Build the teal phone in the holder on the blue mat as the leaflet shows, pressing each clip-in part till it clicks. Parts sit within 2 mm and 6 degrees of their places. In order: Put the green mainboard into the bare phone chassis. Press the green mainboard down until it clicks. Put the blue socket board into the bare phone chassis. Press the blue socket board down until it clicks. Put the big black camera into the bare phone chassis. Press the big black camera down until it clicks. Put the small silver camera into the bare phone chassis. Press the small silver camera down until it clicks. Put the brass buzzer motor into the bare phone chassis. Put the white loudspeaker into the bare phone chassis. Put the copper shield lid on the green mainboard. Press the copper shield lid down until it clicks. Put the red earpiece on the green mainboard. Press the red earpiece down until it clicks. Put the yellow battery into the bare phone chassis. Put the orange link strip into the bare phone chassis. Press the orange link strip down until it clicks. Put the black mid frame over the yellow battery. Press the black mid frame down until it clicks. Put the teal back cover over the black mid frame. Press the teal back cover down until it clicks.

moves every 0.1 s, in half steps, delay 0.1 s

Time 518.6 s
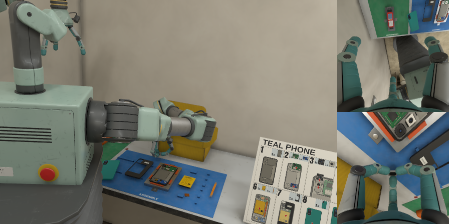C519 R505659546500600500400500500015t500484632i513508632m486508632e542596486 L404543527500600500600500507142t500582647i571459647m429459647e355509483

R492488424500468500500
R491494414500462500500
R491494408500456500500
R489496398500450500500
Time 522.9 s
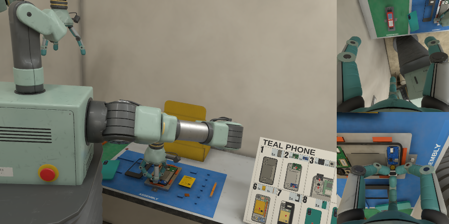C519 R501663501500600500424500436015t500484632i514507633m486508632e559592462 L404543527500600500600500507142t500582647i571459647m429459647e355509483

Rt500497500i503502500m497502500
hold
Rm498501500
hold
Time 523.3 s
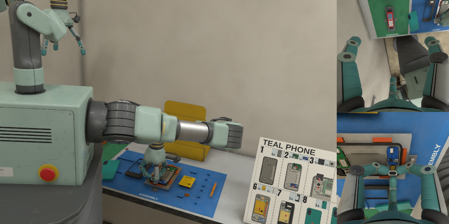C519 R501663501500600500424500436021t500481632i516509633m484510632e559592462 L404543527500600500600500507142t500582647i571459647m429459647e355509483

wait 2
R499494499
R499490499
R497486497
R497480497
R497476497
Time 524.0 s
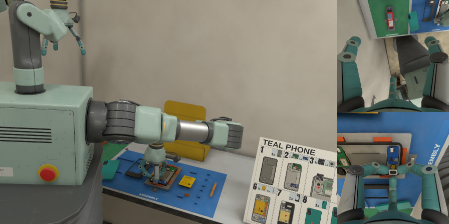C519 R501662501500600500424500436022t500481632i517509633m484510632e559592462 L404543527500600500600500507142t500582647i571459647m429459647e355509483

R499476499
R499480499
R499484499
hold
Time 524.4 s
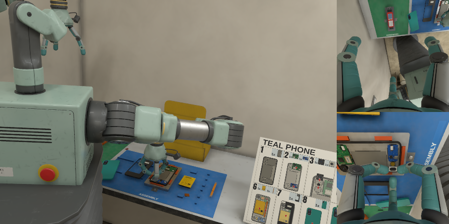C519 R501659501500600500424500436022t500481632i517509633m484510632e559590462 L404543527500600500600500507142t500582647i571459647m429459647e355509483

hold
hold
hold
R513494490t500499500i500501500
R527490482500502500500
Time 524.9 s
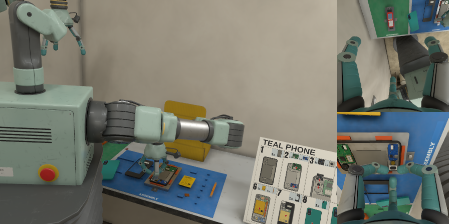C519 R501658501500600500424500436022t500481632i517509633m484510632e559590462 L404543527500600500600500507142t500582647i571459647m429459647e355509483

R550490471500506500500
R568492461500510500500
R589494451500514500500
R604496446500518500500
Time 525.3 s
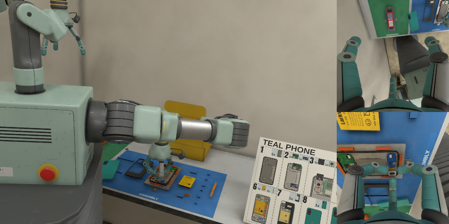C519 R511657496500600500421500439022t500481632i517510633m484510632e564585452 L404543527500600500600500507142t500582647i571459647m429459647e355509483

R608496444500518500500
R605498444500518500500
R591504450501514499500
R575510457501512499500
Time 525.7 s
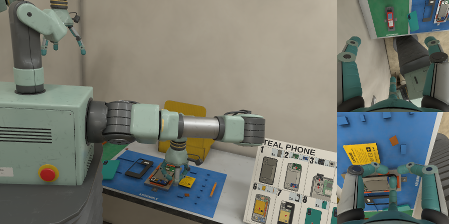C519 R526657489499600500416499446022t500480632i517510633m484510632e568573436 L405543527500600500600500507142t500582647i571459647m429459647e355509483

R550520471
R530526482
R511522492
R504514496
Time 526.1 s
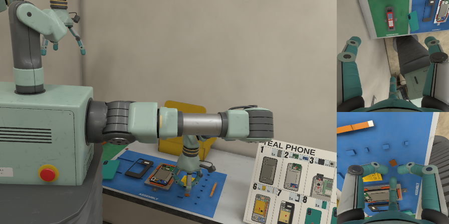C519 R534661484500600501414500449023t500480632i517510633m484510632e569570431 L404543527500600500600500507142t500582647i571459647m429459647e355510483

R500506497
hold
hold
hold
